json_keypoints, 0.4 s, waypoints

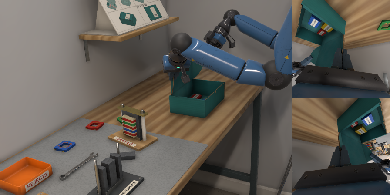R 586 -121 177, 44 55 -71, -80 60 -3, 6. L 586 181 177, 44 -55 -71, 79 61 3, 6. Base. Camera -18 1350 595, 50 -79 -36, -86 -51 -7
{"right": {"points": [533.8, -186.5, 262.7, 596.9, -128.5, 177.7, 576.0, -112.7, 177.0]}, "left": {"points": [532.5, 246.1, 262.5, 596.2, 188.6, 177.6, 575.5, 172.7, 176.9]}, "base": [0.0, 0.0, 0.000]}

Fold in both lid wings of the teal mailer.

{"right": {"points": [496.0, -129.3, 265.6, 576.6, -106.6, 179.0, 568.7, -88.0, 178.9]}, "left": {"points": [495.1, 188.9, 265.1, 576.0, 166.4, 178.7, 568.3, 147.8, 178.8]}}
